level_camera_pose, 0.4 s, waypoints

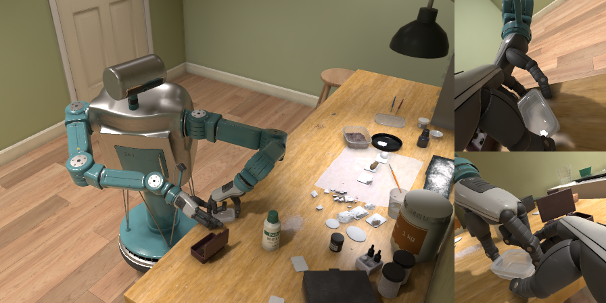R -28 885 968, 88 47 8, 16 -15 -97, 59, tips 16 19 125, 22 108 123, 4 78 126. L -6 881 966, 0 100 -2, 100 0 6, 45, tips 15 -5 124, 15 -88 125, 6 -44 65. Camera 901, 0 55 83, 100 -1 0
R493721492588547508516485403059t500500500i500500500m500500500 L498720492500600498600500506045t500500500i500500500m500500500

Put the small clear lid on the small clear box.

R493722492588547508516485402056t500502500i500501500m500498500 L499720491500600498600500506030t501486500i501513500m500499498
